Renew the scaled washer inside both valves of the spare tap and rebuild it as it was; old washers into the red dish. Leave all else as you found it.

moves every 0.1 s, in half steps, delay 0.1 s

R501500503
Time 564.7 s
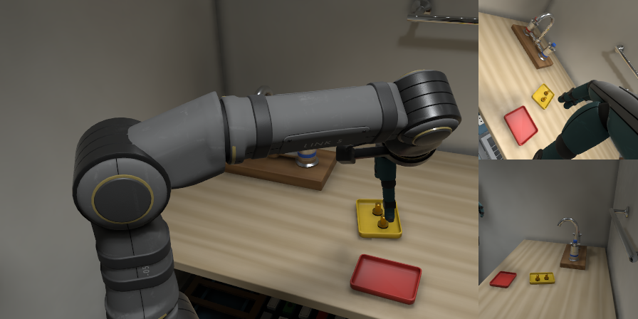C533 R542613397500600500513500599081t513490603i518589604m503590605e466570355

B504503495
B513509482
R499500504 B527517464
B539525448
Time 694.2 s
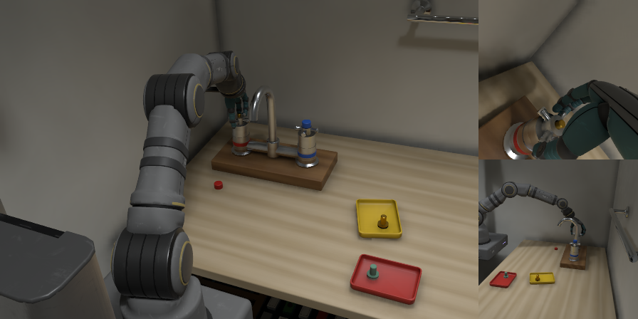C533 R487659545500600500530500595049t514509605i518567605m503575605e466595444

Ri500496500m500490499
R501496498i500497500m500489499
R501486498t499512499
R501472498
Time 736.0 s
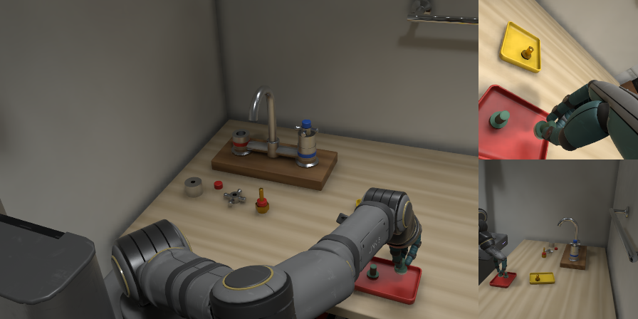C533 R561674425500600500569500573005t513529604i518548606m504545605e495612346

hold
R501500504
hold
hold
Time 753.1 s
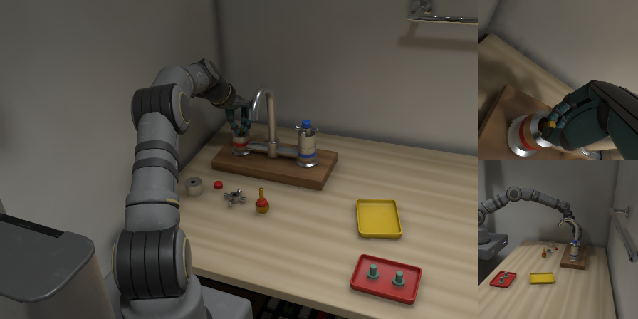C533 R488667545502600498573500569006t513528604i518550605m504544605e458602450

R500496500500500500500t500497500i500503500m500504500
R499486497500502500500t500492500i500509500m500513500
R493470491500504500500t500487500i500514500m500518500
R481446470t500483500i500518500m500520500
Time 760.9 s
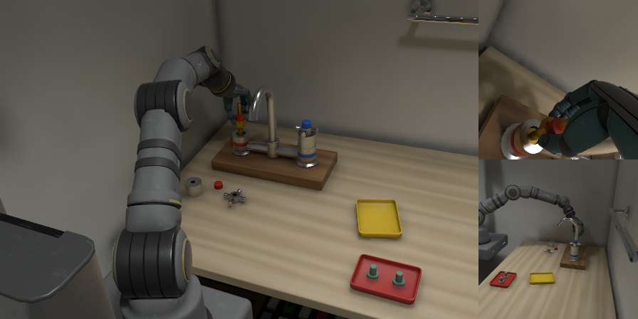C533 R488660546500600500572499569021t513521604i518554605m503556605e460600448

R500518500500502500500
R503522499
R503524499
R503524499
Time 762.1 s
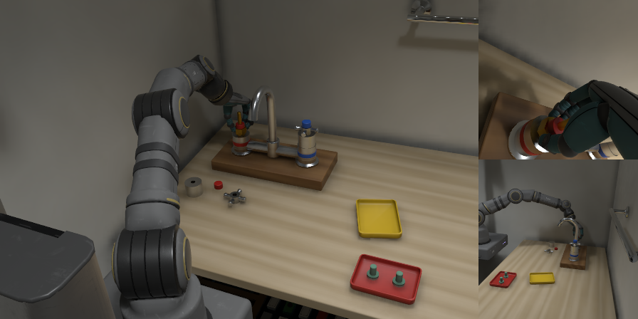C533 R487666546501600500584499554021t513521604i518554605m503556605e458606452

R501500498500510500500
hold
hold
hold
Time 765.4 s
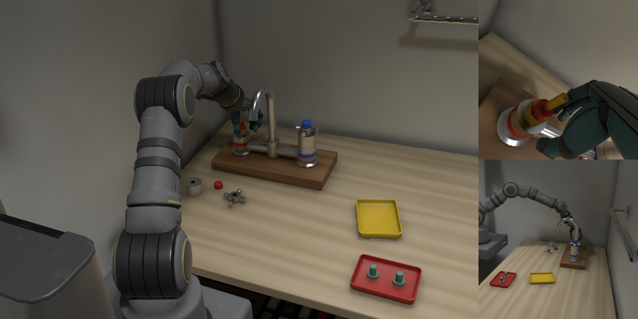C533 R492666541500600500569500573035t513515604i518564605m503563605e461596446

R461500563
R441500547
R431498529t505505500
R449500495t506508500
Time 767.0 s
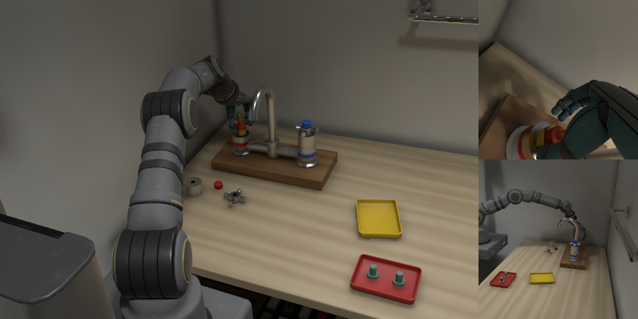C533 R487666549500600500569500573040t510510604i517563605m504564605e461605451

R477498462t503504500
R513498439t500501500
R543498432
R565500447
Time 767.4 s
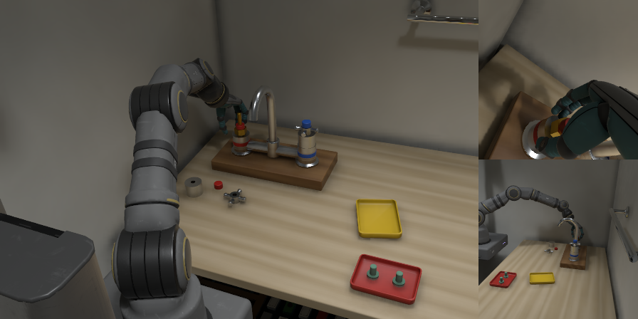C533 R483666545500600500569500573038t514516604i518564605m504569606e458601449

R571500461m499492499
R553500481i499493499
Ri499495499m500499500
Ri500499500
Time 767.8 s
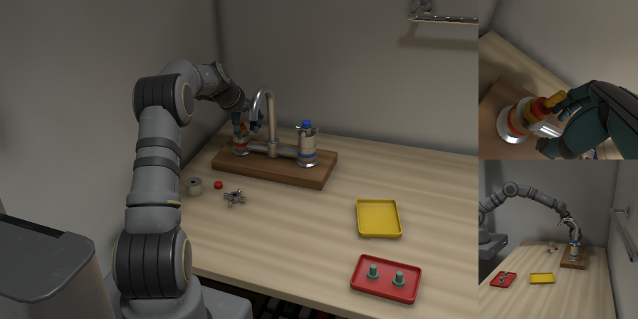C533 R492666540500600500569500573035t513515604i518564605m504563605e461595445

hold
hold
R501498522
R496498543
R477498560
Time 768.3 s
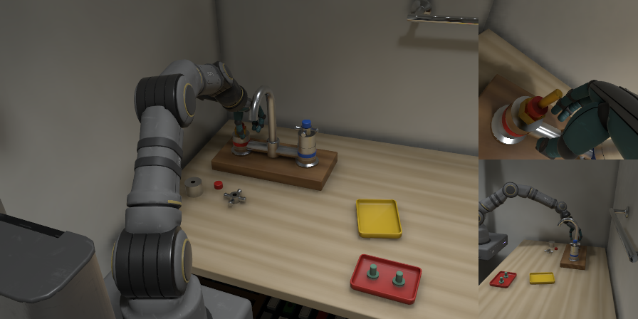C533 R493666540500600500569500573035t513515604i518564605m504563605e462596446

R455500563
R439500546
R431498529
R451500495t506507500
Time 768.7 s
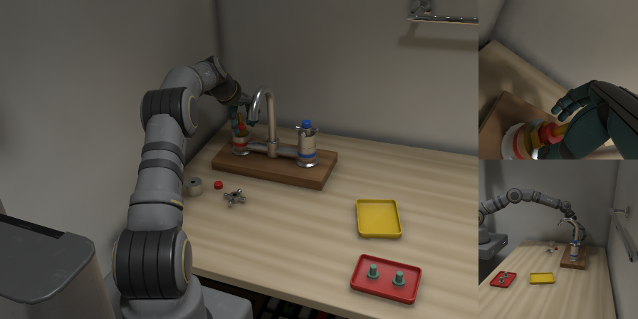C533 R488666548500600499569501573041t508509604i518564605m504563605e461605451

R477498462t502503500
R513498439
R543498432
R565500447t499500500
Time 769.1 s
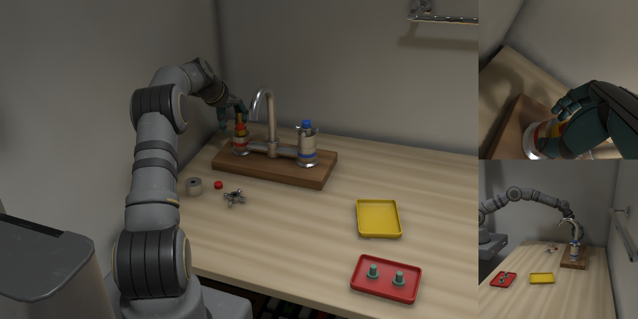C533 R482666546500600500569500573037t513515604i518564605m504566606e458601449

R571500466m499492499
R552500503i498493499
R525500536m500499499
R490500558i500499500
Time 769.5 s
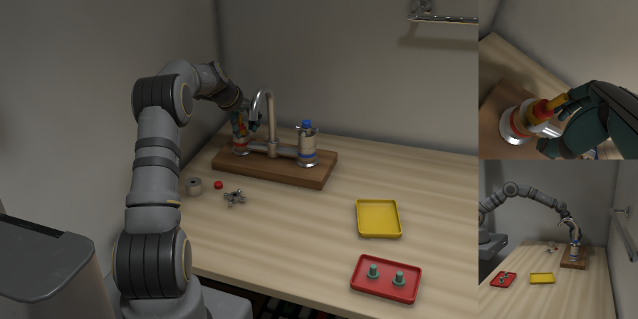C533 R492666540500600500569500573036t513515604i518564605m504563605e461596446

R459500562m500501500
R439500546
R431498529t506504500
R449500495t507507500
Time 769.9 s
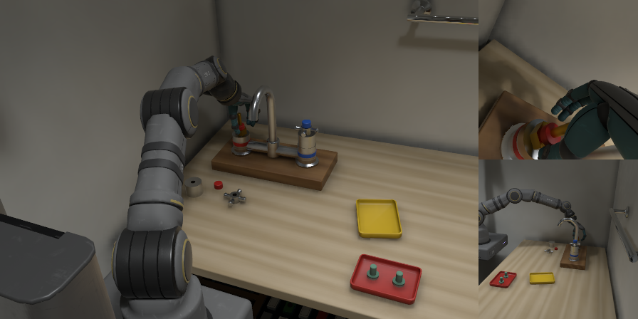C533 R488666548500600499569501573042t507509604i518563605m504564605e461605451

R477498462t503503500
R513498439t501501500
R543498432t499500500
R565500447
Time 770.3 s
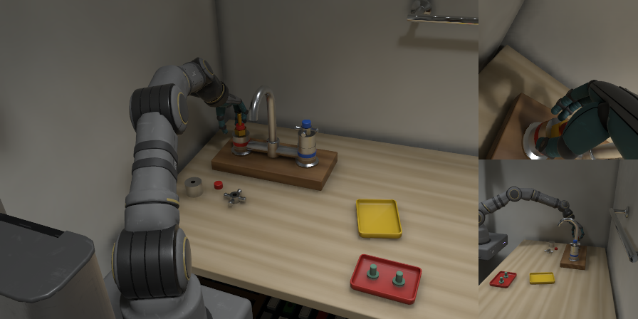C533 R482666546500600500569500573036t513516604i518563605m504566606e457601449

R571500466m499492499
R552500503i498493499
R525500536i499495500m500499500
R490500558i500499500
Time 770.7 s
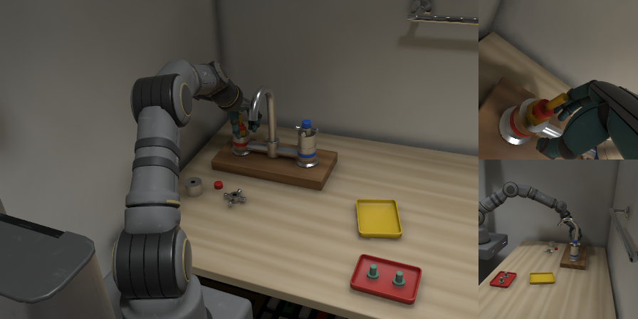C533 R492666540500600500569500573036t513516604i518564605m504563605e461596446

R461500563
R438500548i500501500
R431498529t506503501
R449500495t508507500
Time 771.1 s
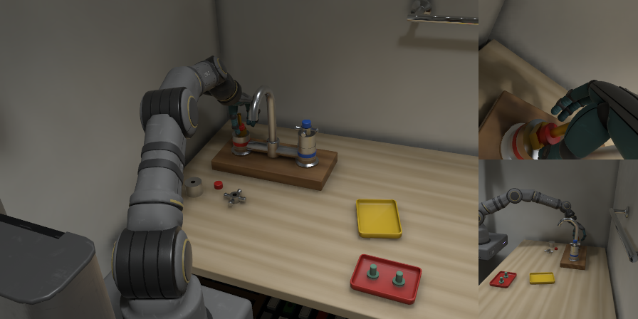C533 R488666548500600499569501573042t507509604i518563605m504563605e461605451

R475498462t503504500
R513498439t500501500
R543498432
R566500445
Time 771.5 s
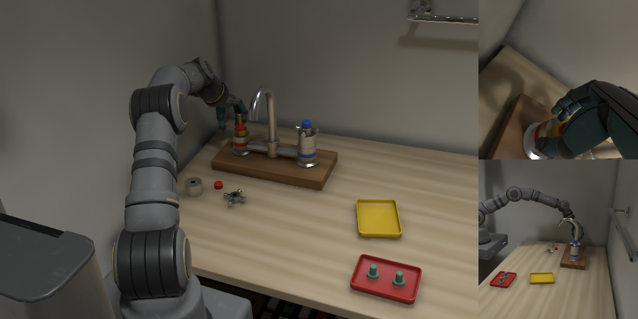C533 R482666546500600500569500573036t514516604i518563605m504566606e457601449

R577500461498500499500m497492499
R552502484498490499500m497491498
R513502511500474500500i499496500m499497500
R486504527500464500500i500499500m499500500
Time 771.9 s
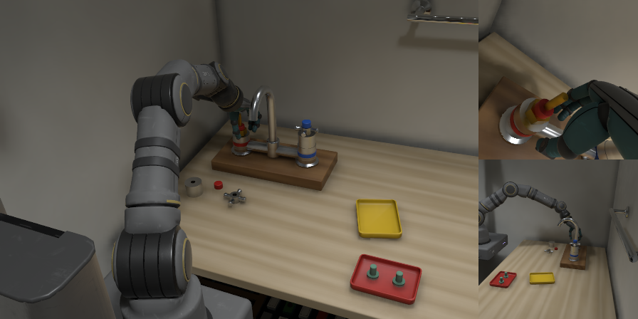C533 R492666540500600500567500574036t513515605i518565605m504563605e461595445

R477502528500458500500m500502500
R482500521500456500500
R489500513500454500500
R496498505500454500500
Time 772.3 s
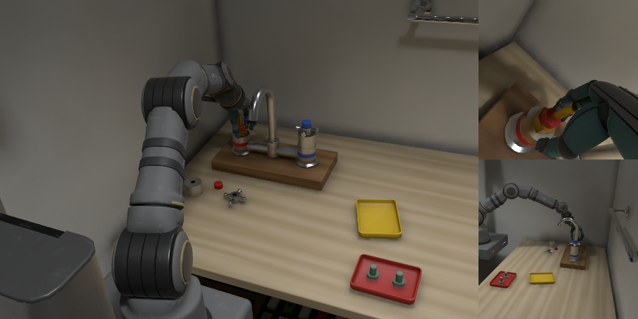C533 R489667544500600500551500586036t513515605i518563605m503564605e465597446

R499498502500456500500
R500498500500468500500
hold
hold
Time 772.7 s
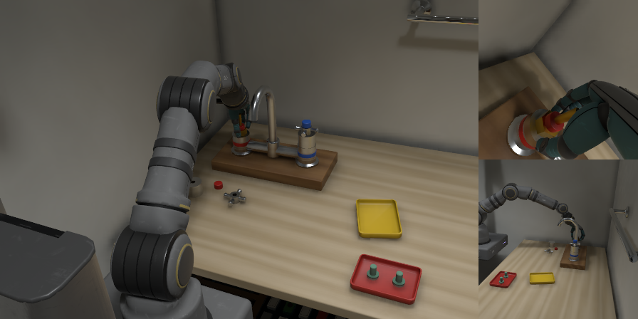C533 R488667544501600499530500595036t513515605i518563605m503564605e471597445

hold
hold
hold
Rt500506500i500494500m500495500
Rt500512500i500488500m500489500
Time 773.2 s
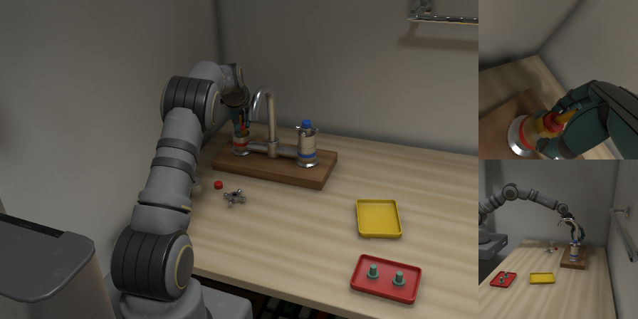C533 R488667545501600500527500596036t513515605i518563605m503564605e472597444

Rt500512500i500488500m500488500
Rt500504499i500497499m501500500
Rt502521492i499486495m501498498
Rt505538479i499474487m501493495
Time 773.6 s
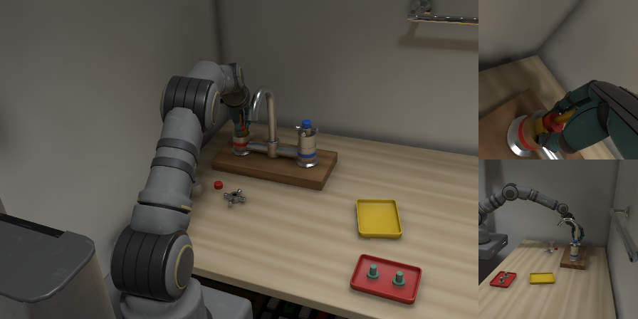C533 R488667545501600500527500596023t512522605i518558606m503556605e472597444

Rm500491495
Rt505533483i500475489m500493497
Rt507536479i503471487m501491496
Rt509540475i503469485m501490496
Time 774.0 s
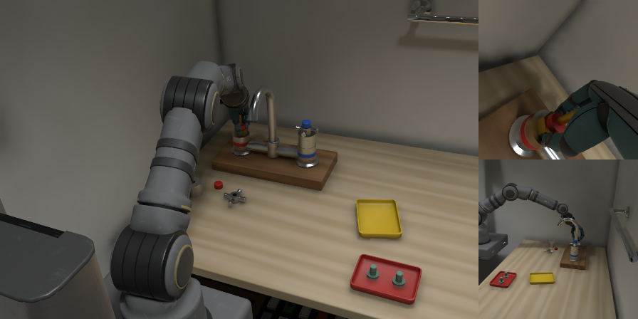C533 R488667545500600500527500596020t510524604i514558605m503555603e472597444

Rt509541473i502468484m501489495
Rt508541474
R502496501
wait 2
R502496501501514503500
R503496499501528503500
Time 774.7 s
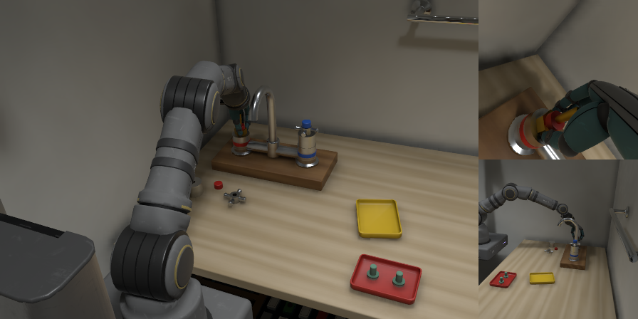C533 R488667544500600500527500596018t512525603i518558605m503554603e472597444

R501496498502540501500
R501496498500546500500
R503496499500548500500
R503496499500548500500
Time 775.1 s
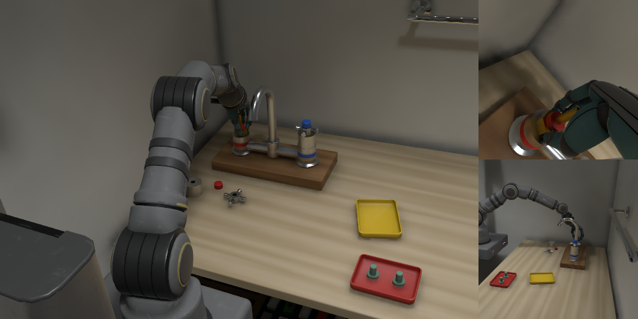C533 R488667544500600500542500591018t509526603i519558605m503555603e467597445

R503496497500548500500
R503496497500548500500t515540474
R504496495500550500500
R504494495498548499500
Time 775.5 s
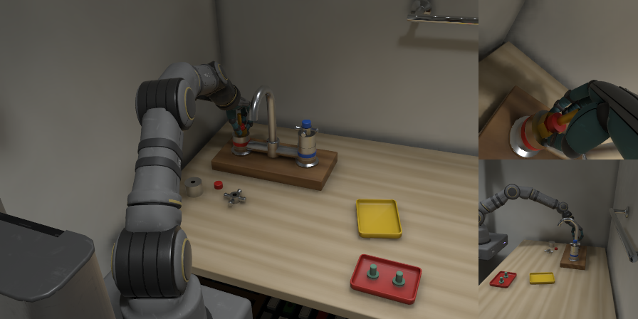C533 R488667545499600500563500577017t504526602i520557605m503556603e461599448

R504494495498540499500
R504494495498532499500t519540474i497469484m501488495
R504494495500524500500
R504496495500520500500
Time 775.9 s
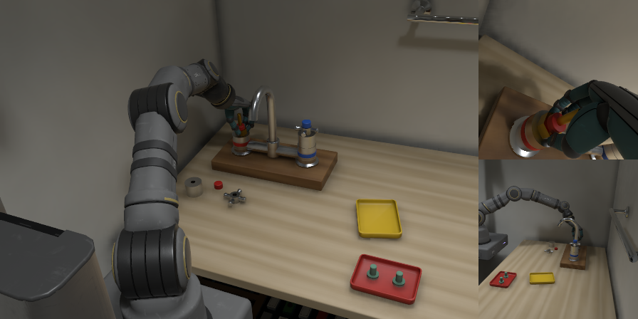C533 R488667545500600500578500562017t504526602i520556605m503556603e457602450

R504496495500520500500t520540473
R501498498500500500500
Rt522540472
hold
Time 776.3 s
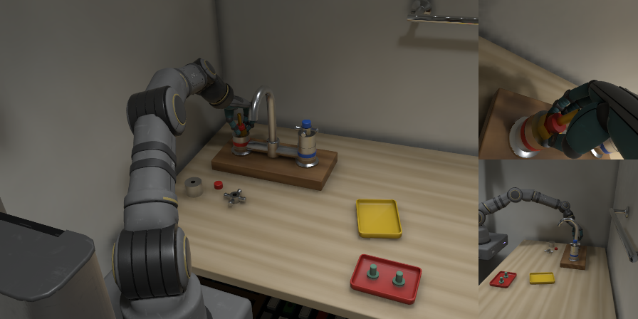C533 R488667545500600501583500555017t503526602i521556605m504556603e456604451

hold
hold
R501496496500500500500t520539476i496472486m500489495
R501496496500498500500t510517494i497488496m500495498
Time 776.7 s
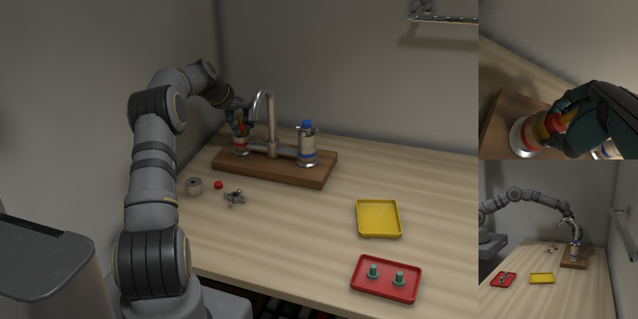C533 R488667545500600501581500559017t504526602i521556605m504556603e456603451

Rt500499500i500501500m500501500
hold
Rt500498500i500501500m500501500
Rt501498500i500501500m500502500
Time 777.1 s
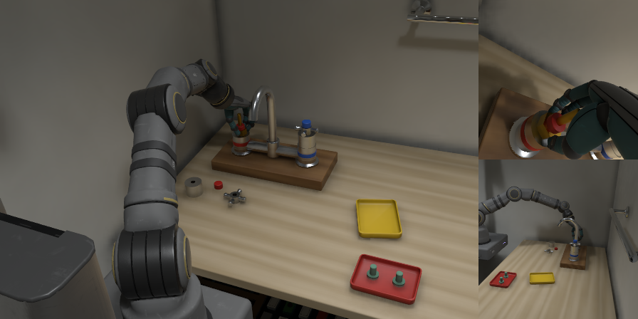C533 R488667545500600501580499560021t503524602i521558605m504558604e456603450

Rt501495500i500503500m500504500
R501498496t505487501i499511500m500512501
R503488484499496502500t507483502i498518500m500516502
R505474468499490502500t507481502i497521500m499519501
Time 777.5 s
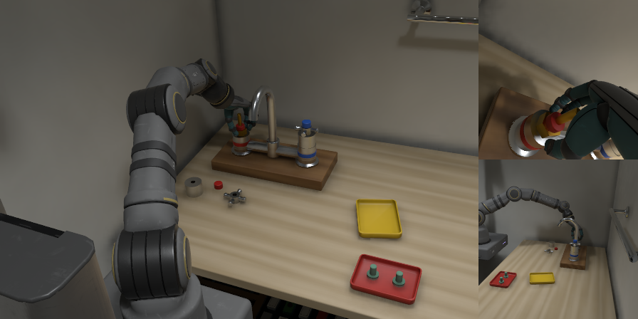C533 R488667544500600501580499560035t506517603i521565605m504565604e456603450

R505462436500478500500t505486501i497513500m499514500
R503460406500466500500i498504500m499507500
R492470385500458500500t502496500i499498500m500501500
R475482377498452499500m500498500
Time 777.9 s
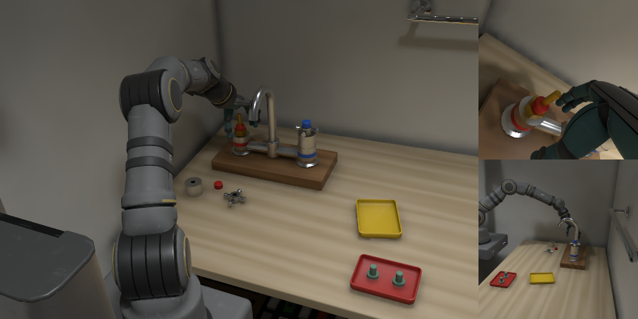C533 R488662535500600501573499569067t512501604i518581605m503581605e457593443

R450496383498450499500
R429510394498450499500
R408530419497450501500
R393554441497452501500
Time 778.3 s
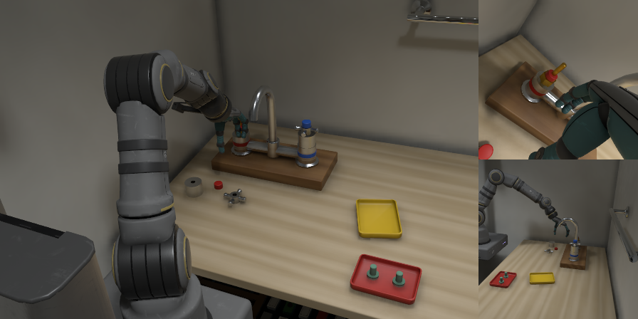C533 R481661517500600501552499585067t513500605i518579605m503579605e457579426

R387574465497454501500
R390584480497456501500
R405576492499464502500
R427562498499472502500
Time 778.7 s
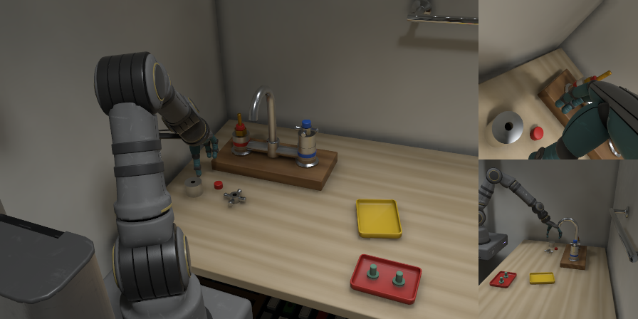C533 R464672512500600500530500595067t513499605i518579605m503579605e455577423

R455538501500482500500
hold
R494506500
hold
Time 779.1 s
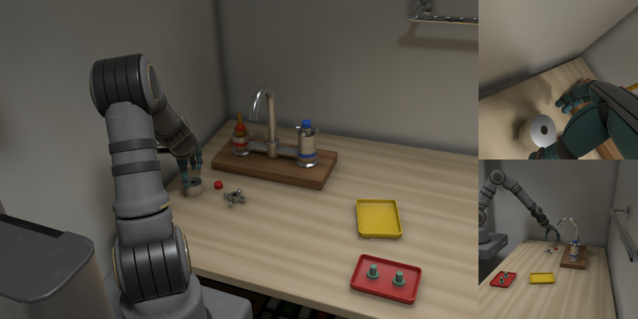C533 R456678512500600500520500598067t513500605i518579605m503579605e452579427

hold
hold
R502520501t500503500i500498500m500497500
R504538501t500508500i500492500m500492500
R504546501t500512500i500488500m500488500
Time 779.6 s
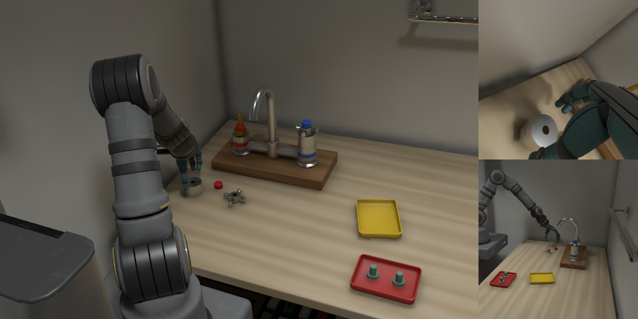C533 R456679512500600500520500598064t513501605i518578605m503578605e451579427

R504540501t500512500i500489500m500488500
R503526499t500511500i500489500m500488500
Rt500508500i500495500m500495500
Rt500503500i500495500
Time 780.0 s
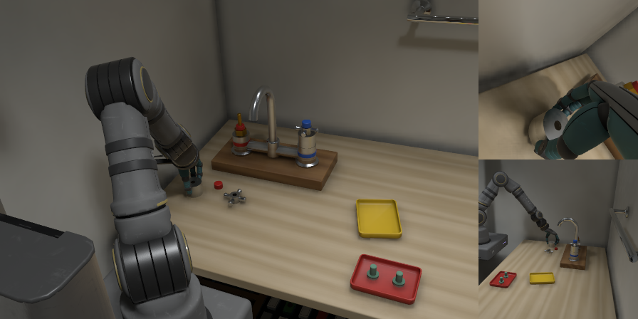C533 R456685512500600500520500598039t513513605i518564606m503564605e448582431

Rt500502500i500499500
Rt500506499i500496499m500498499
Rt500508499i500495499m500497499
Rt500506499i500497499
Rt500508499i500495500m500495500
R502498501
R502486501
R504468501
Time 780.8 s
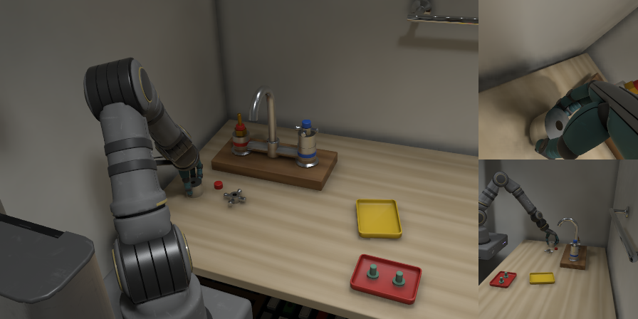C533 R457685512500600500520500598037t513514605i518563606m503563606e448582431

R519438507500506500500
R542412513500514500500
R569396526500526500500
R589392537500536500500t501510499i499494499
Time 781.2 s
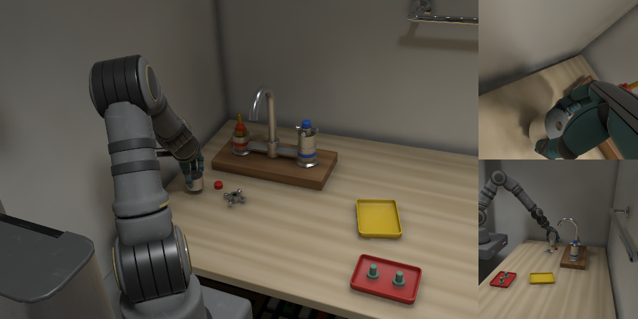C533 R458678512500600500523500597037t513513605i518563606m503563606e452580428

R598394552499542502500t501511498m500495498
R598396564499544502500i499493498
R591398579500544500500
R583402591500546500500
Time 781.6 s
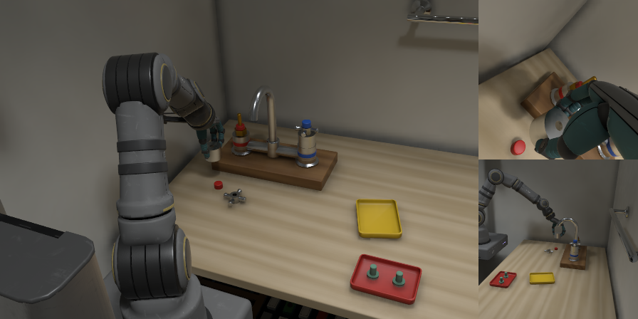C533 R472662519499600500542501591036t513514605i517562606m503563605e457578426

R571418606500548500500t500512498i500494499
R560438612500548500500
R545470603501542498500
R528494582503532499500
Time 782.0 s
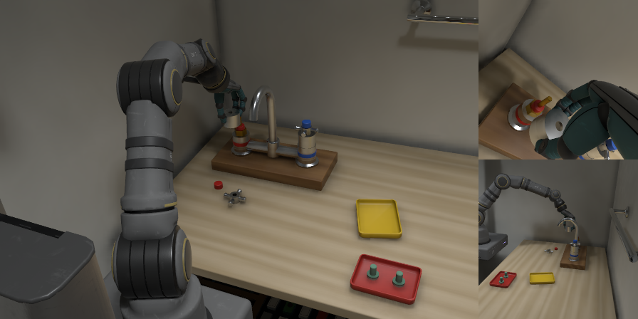C533 R484649535499600499563502578036t513513604i517562605m503563605e459586437

R514504551503520499500
hold
R503500510
hold
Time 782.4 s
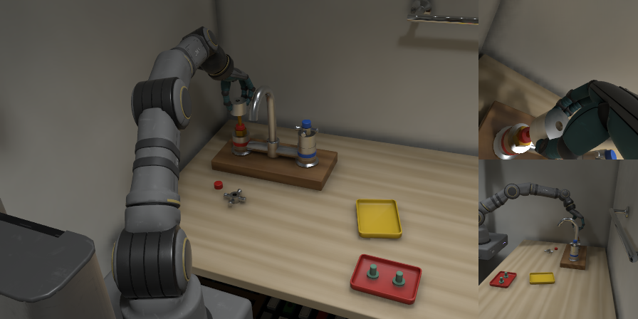C533 R487649545499600499573501568036t513514604i517562605m503563605e460599448

hold
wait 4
R503498497
hold
hold
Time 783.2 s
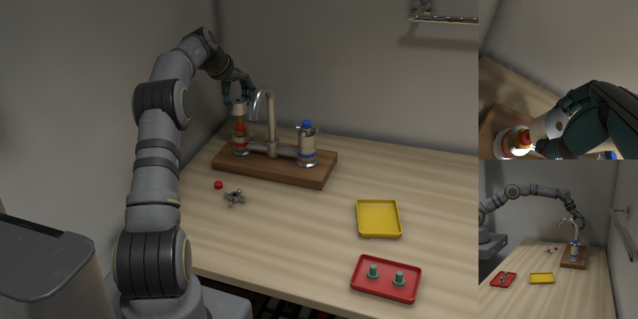C533 R487649545499600500574501568036t513514604i517562605m503563605e460599448

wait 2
R499502502501500498500
R499504502499500497500
R499506502
R499508502499500497500
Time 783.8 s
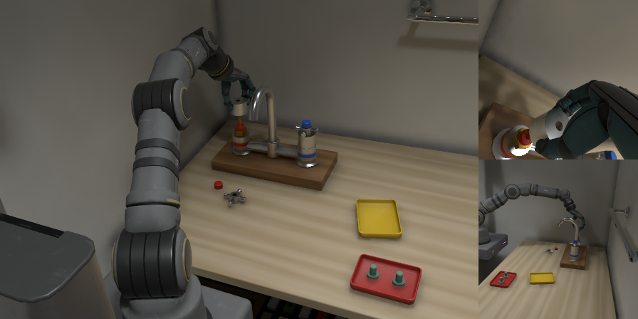C533 R488649545500600500574500568036t513514604i517562605m503563605e459599448

R500514500
R500524500
R501538498
R503550499
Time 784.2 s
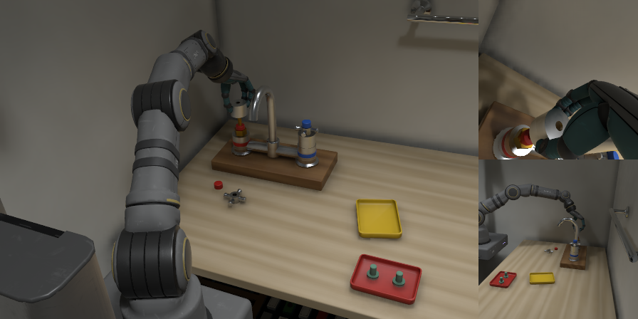C533 R487651546501600499574500568036t513514604i517562605m503563605e459600448

R501560498
R501560498t499510499i500495499m501496499
R500552500t499508499i500496499
R503540499
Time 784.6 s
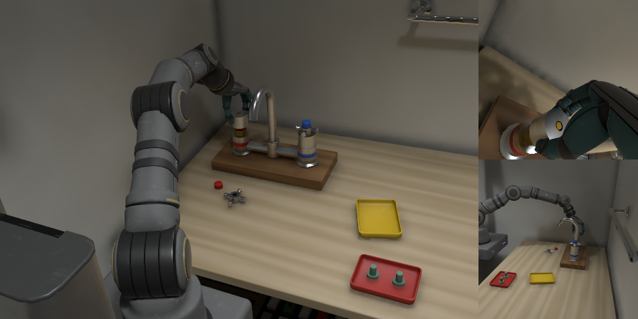C533 R487659546501600499574500568036t513514604i518562605m503563605e458601449

R503524499
R503512499i500496500
hold
hold
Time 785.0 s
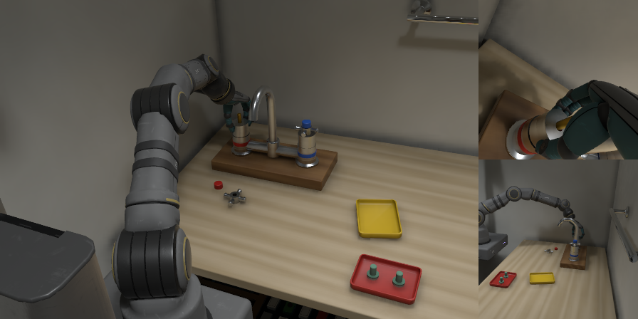C533 R487665546501600499574500568037t512513604i518562605m504563605e458602450

hold
R501498498500498500500t500506499i500497499m500497499
R500498500500496500500t500502500i500499500m500499500
Rt500499500i500501500m500501500
R502498501t500499500i500502500m500501500
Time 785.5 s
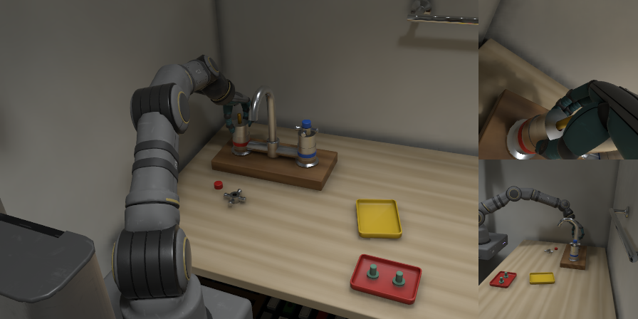C533 R487665546501600499573500568037t512513604i518562605m504563605e458602450

Rt500498500i500502500m500502500
R503498499t500498500i500503500m500503500
R501486496t500495500i500507500m500506500
R501472492t500490500i500512500m500511500
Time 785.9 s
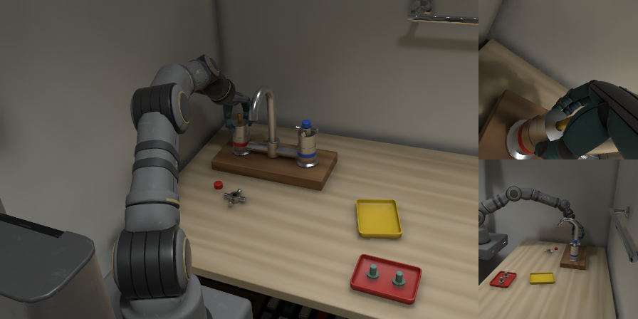C533 R487665546501600499572500569043t512510604i518565605m504566605e458602450

R497444471502494501500t500486500i500515500m500515500
R494424445499486502500t501485500i500515500m500516500
R490418414499474502500
R487426387499466502500
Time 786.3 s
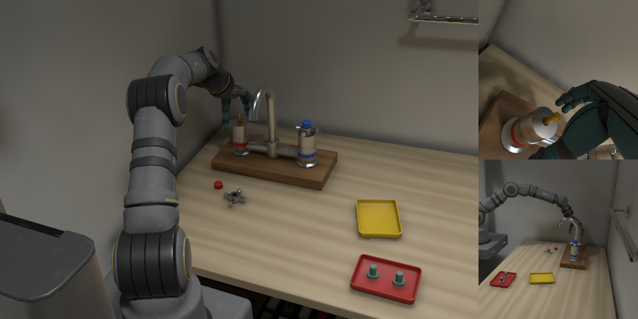C533 R487657541501600500570499572075t512495605i518583606m503583606e458596446

R484450369499460502500t500499500
R483474361499456502500
R482506358499454502500
R483534362499456502500
